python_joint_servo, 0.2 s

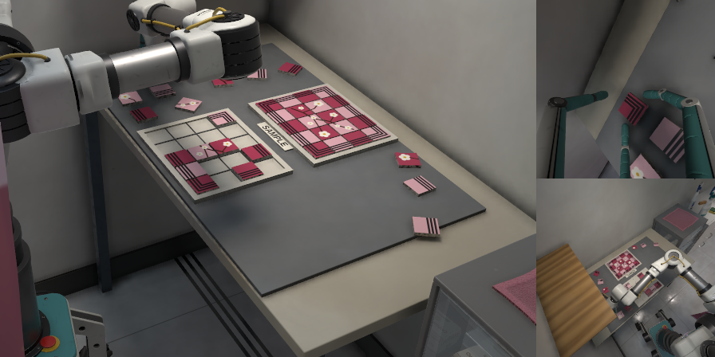R joints 105 -4 -103 104 83 -41 -167, 420 385 33, -9 58 -81, 13 -80 -59, 77, tips 0 -45 200, 39 22 199, -39 22 199. Torso joints 215. Base. Camera 88 -1282 922, 30 76 -58, 94 -33 6
arm.servo_j([1.826, -0.067, -1.791, 1.821, 1.451, -0.713, -2.919])
arm.gripper.move(0.077)
arm.move_thumb(0.000, -0.045, 0.200)
arm.move_index(0.039, 0.022, 0.199)
arm.move_middle(-0.039, 0.022, 0.199)
torso.move(0.215)
base.move(0.000, 0.000, 0.000)

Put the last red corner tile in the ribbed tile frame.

arm.servo_j([1.817, -0.068, -1.798, 1.817, 1.443, -0.705, -2.919])
arm.gripper.move(0.056)
arm.move_thumb(0.000, -0.033, 0.200)
arm.move_index(0.029, 0.017, 0.200)
arm.move_middle(-0.029, 0.016, 0.200)
